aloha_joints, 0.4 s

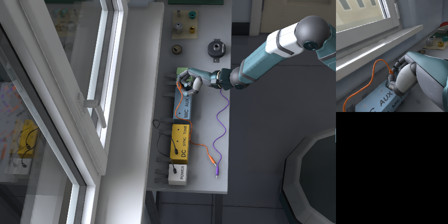R joints 1 39 114 -39 71, 714 27 52, 66 56 -50, 65 -76 0, 0, tips 17 36 105, 19 54 108, 6 44 68. Torso joints 478. Camera 400 1032 1766, 17 -46 -87, -97 -22 -7
[0.015, 0.681, 1.983, -0.680, 1.236, 0.00, 0.017, 0.036, 0.105, 0.019, 0.054, 0.108, 0.006, 0.044, 0.068, 0.478]

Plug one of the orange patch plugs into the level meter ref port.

[0.014, 0.694, 1.980, -0.689, 1.237, 0.00, 0.021, 0.056, 0.094, 0.023, 0.036, 0.094, 0.006, 0.044, 0.064, 0.478]
